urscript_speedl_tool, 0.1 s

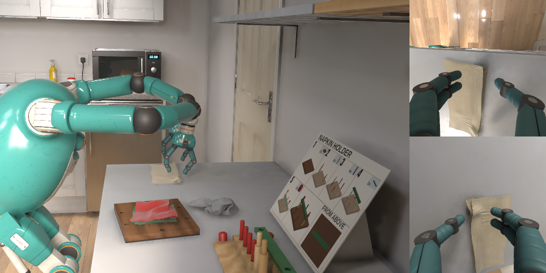R -91 511 1697, -21 98 -3, -97 -21 -14, 46, tips 0 -32 145, 12 31 147, -12 31 147. L -116 511 1892, -21 98 -3, 97 21 15, 59, tips 0 39 146, 12 -37 147, -12 -37 147. Base. Camera 559, 1 22 98, 100 -3 0

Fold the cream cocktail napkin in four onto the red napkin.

speedl(in_tool([-0.007, 0.012, -0.069, 0.50, 0.00, 0.22]), a=5) # right
rq_move(160) # right
set_thumb([0.000, 0.000, 0.000]) # right
set_index([0.000, 0.000, 0.000]) # right
set_middle([0.000, 0.000, 0.000]) # right
speedl(in_tool([0.003, -0.009, -0.069, -0.50, 0.02, 0.18]), a=5) # left
rq_move(136) # left
set_thumb([0.000, 0.000, 0.000]) # left
set_index([0.000, 0.000, 0.000]) # left
set_middle([0.000, 0.000, 0.000]) # left
set_base([0.000, 0.000, 0.00])
